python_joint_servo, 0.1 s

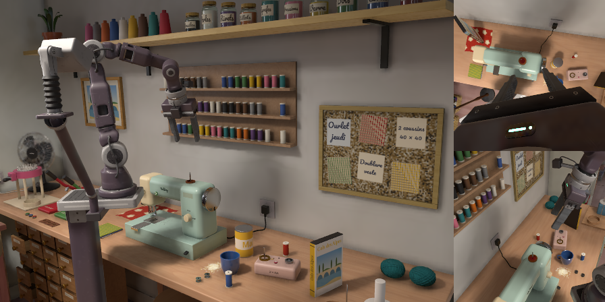R joints -14 -10 -3 119 20 62 -69, 349 82 450, 13 34 -93, 95 -31 2, 65. Camera 461 -1348 681, 2 98 -20, 100 -3 -4
arm.servo_j([-0.248, -0.182, -0.051, 2.069, 0.351, 1.076, -1.206])
arm.gripper.move(0.065)

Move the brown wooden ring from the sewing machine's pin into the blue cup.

arm.servo_j([-0.247, -0.187, -0.071, 2.173, 0.453, 0.953, -1.241])
